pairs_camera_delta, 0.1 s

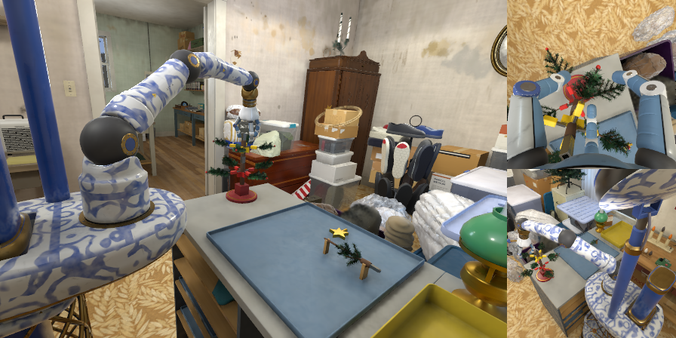R -24 -150 1145, -4 83 56, 96 19 -22, 71, tips 0 -43 147, 37 22 147, -38 22 147. Base. Camera 456, 5 -95 -29

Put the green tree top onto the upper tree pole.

position x=+7 y=-28 z=-13 rotation rx=-0.5 ry=+0.9 rz=-1.3 grip=+3 thumb thumb_x=+0 thumb_y=-1 thumb_z=+0 index index_x=+2 index_y=+1 index_z=+0 middle middle_x=-2 middle_y=+1 middle_z=+0 | base forward=+0 left=+0 turn_left=+0.0
